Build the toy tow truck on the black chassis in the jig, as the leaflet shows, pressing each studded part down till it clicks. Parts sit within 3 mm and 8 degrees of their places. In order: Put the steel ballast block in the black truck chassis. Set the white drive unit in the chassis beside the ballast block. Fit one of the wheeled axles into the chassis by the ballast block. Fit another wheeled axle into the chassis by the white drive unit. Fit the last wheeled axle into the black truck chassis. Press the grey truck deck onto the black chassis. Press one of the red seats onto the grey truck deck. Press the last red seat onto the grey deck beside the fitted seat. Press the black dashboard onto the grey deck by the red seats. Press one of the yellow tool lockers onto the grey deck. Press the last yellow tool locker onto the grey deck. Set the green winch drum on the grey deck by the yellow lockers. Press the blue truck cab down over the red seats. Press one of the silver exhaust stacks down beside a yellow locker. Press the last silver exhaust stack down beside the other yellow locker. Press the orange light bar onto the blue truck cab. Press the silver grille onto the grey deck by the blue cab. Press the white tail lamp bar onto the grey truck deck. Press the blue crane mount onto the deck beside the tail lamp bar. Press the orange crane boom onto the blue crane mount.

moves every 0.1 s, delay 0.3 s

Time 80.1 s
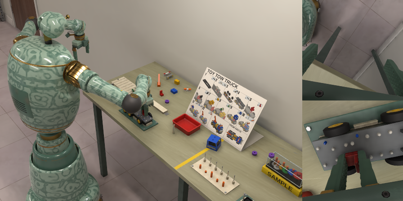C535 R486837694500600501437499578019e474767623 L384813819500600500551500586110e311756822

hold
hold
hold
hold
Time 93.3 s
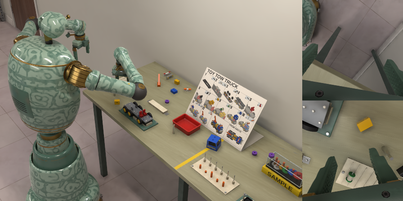C535 R453821743500600499402500520054e480786676 L384813819500600500551500586110e311756822

R472509546501486500500e474505544
R473509545501486500500
R476513541501486500500
R479516535501487501500
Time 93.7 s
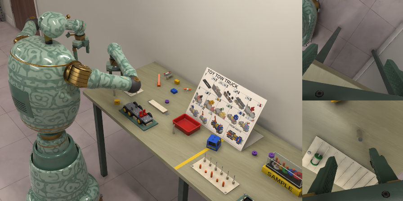C535 R441824763500600499400500500054e472788697 L384813819500600500551500586110e311756822

R487519521501489501500
R495518509501492500500
R499512502
hold
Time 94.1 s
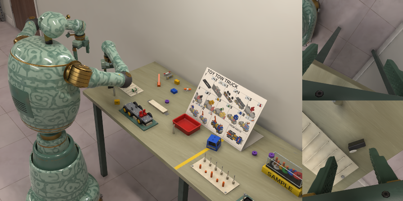C535 R432830779500600499402500480054e459791713 L384813819500600500551500586110e311756822

hold
hold
R499509495500497501500e496511494
R497518493500494501500
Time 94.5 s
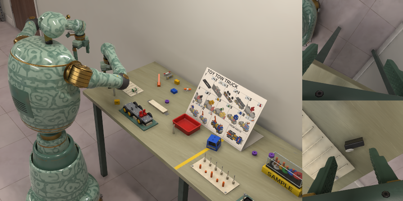C535 R431834780501600499403500475054e455794714 L384813819500600500551500586110e311756822

R498521494500495500500
R499519497501498500492
R500515499
R500510500500500500500
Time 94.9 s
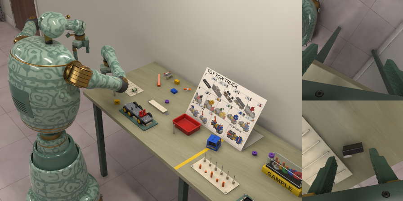C535 R430839779500600499405499470054e453798712 L384813819500600500551500586110e311756822

R500506500
hold
R499501499
hold
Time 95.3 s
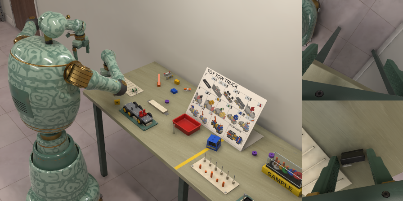C535 R430844778500600500405500469046e451802710 L384813819500600500551500586110e311756822

R500500500500500500460
R500499500500500500460
R500499500500500500460
R500499499500500500490
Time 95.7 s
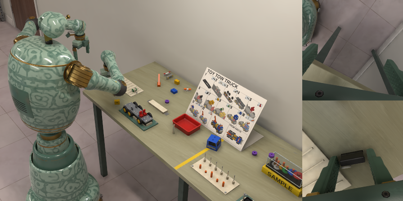C535 R430845778500600500405500469046e451803710 L384813819500600500551500586110e311756822

R500500499500500500490
R500500500500500500490
hold
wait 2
R499499499
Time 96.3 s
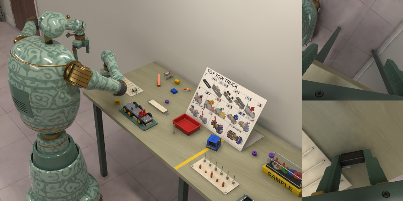C535 R431845778500600500405499469037e451802710 L384813819500600500551500586110e311756822

hold
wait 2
R500490499
R501478498500499500500
R506466491500497500500
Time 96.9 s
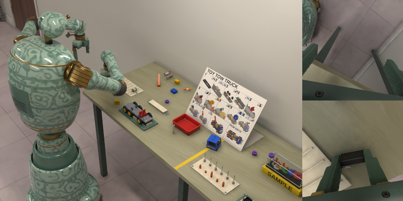C535 R430845778500600500405499469037e451802710 L384813819500600500551500586110e311756822

R512459482500496500500
R519460472500496500500e534477483
R523467464500496500500e538474474
R526475458499496500500e539473465
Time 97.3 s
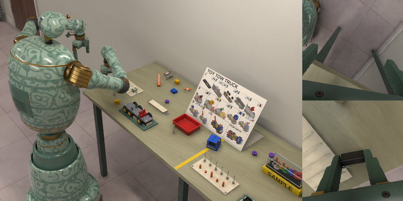C535 R432835776500600500406500467037e455798710 L384813819500600500551500586110e311756822

R528480455499496501500e535478460
R529484454499496501500e528486455
R530488454499496500500e522489453
R530489453499496500500e518490450
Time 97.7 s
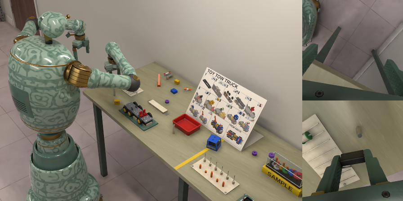C535 R442822761500600501408501461037e471788699 L384813819500600500551500586110e311756822

R530490452499496500500e515491448
R530490452499495500500e511490446
R530490452499495500500e507489445
R530490453499496500500e502488445
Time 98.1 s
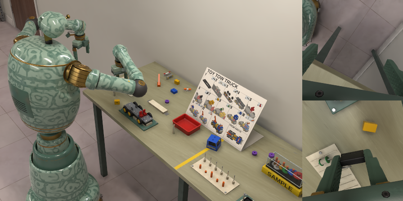C535 R454817741500600501410500456037e480783679 L384813819500600500551500586110e311756822

R530490453499496500500e498486445
R530490453499496500500e495482445
R530492452499496500500e491480445
R530497452500496500500e486477445
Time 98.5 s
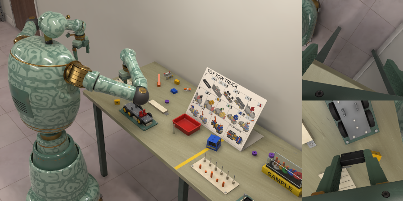C535 R467813722500600501413500450037e483779656 L384813819500600500551500586110e311756822

R530502453500496500500
R528513455499496500500
R525523461499496499500
R519533471500495499500
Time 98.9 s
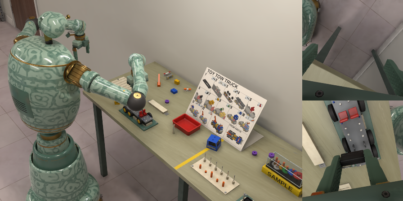C535 R479811702499600501416500445037e479771633 L384813819500600500551500586110e311756822

R513537482501495499500
R506532491501496500500
R502523496
R500511499500499500500
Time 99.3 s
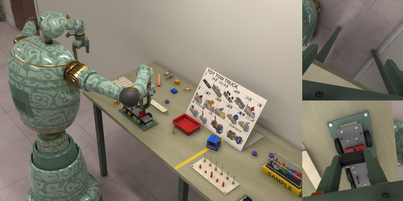C535 R488822687499600500420499440037e472754618 L384813819500600500551500586110e311756822

R499503500
hold
hold
R498500501
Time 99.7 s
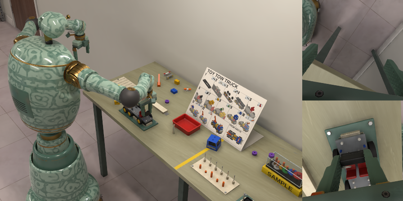C535 R489830686499600501422500438037e472754618 L384813819500600500551500586110e311756822

R497501503501500500500
R498506502
R499511501
R500510500
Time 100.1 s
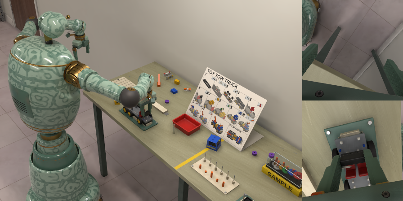C535 R489831686499600501422500438037e472755618 L384813819500600500551500586110e311756822

R500507500
R499506499
R499507500
R500508500
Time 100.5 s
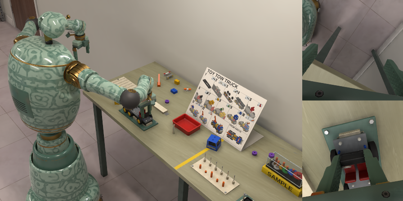C535 R489834687499600501422500438037e473757619 L384813819500600500551500586110e311756822

R500510500
R500512500
R500514500
hold
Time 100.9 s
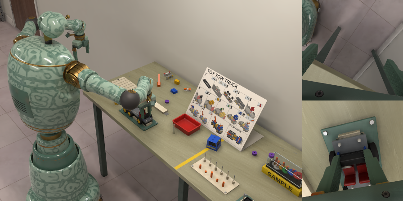C535 R488836687500600501422500438037e473758619 L384813819500600500551500586110e311756822

hold
R500508500
R500502500
R500501500
R500500500500499500510
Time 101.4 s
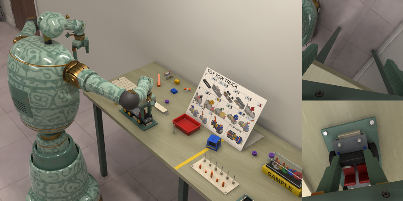C535 R488836687500600501422501438037e473759619 L384813819500600500551500586110e311756822

R500500500500500500507
R500500500501500500500
hold
hold
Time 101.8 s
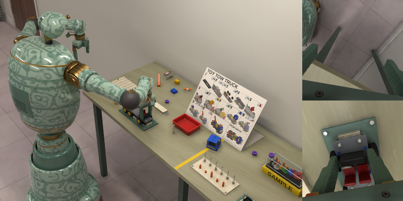C535 R489836687500600500422500437047e473758619 L384813819500600500551500586110e311756822

hold
hold
hold
R499489500
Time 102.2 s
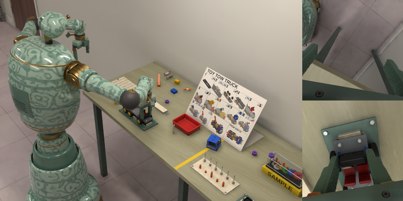C535 R489836687500600501422501438044e473758619 L384813819500600500551500586110e311756822

R499477500500499500500
R497463503500493500500
R493456507499487500500
R484458516499484501500
R475468525499482501500
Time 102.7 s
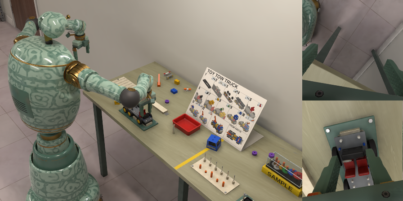C535 R488829687500600501423501436044e472755618 L384813819500600500551500586110e311756822

R469484533500481500500
R466497539500481500492
R464508541500482500500
R464514541500482500500
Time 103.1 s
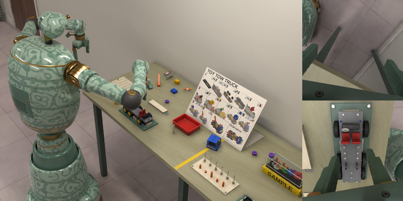C535 R481814695499600501440500420044e474760621 L384813819500600500551500586110e311756822

R464518539500481500500
R464519538500481500500
R465521537500482500500
R466521537500482500500
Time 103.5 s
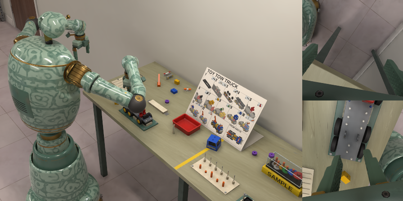C535 R466817712499600500464500407036e479779640 L384813819500600500551500586110e311756822

R468521534500482500500
R471520530501483500500
R479518522501486500500e487517524
R487514513500489500500e492509513
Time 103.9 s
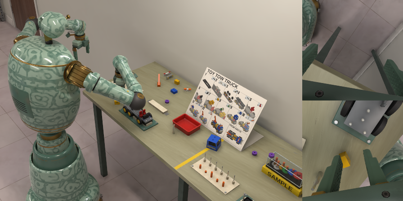C535 R452826727500600499490499400036e478791661 L384813819500600500551500586110e311756822

R495507505e497504505
R498502501e499502500
Re500501498
hold
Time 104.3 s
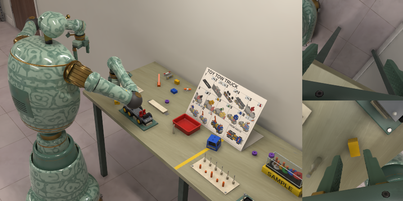C535 R444833736500600499510499400036e474797672 L384813819500600500551500586110e311756822

R500502499
R499511497501503500500
R498520496501505500500
R498522496500504500500
